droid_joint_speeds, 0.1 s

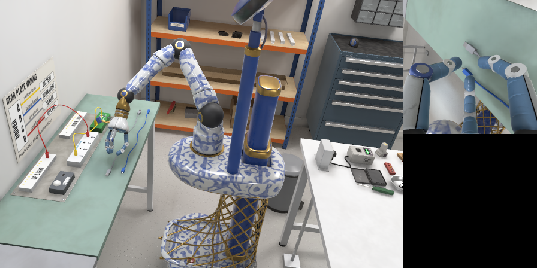R joints 57 50 65 121 -1 31 92, 460 128 927, 6 68 -73, -7 -72 -69, 28, tips 0 -22 147, 20 11 147, -19 11 147. Torso joints 528. Base. Camera 44 1389 1895, 3 -84 -55, -99 -9 9

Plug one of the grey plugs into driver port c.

[-0.36, 0.17, -0.19, -0.09, -0.07, -0.13, -0.02, 0.80, 0.000, 0.000, 0.000, 0.000, 0.000, 0.000, 0.000, 0.000, 0.000, 0.000, 0.000, 0.000, 0.00]
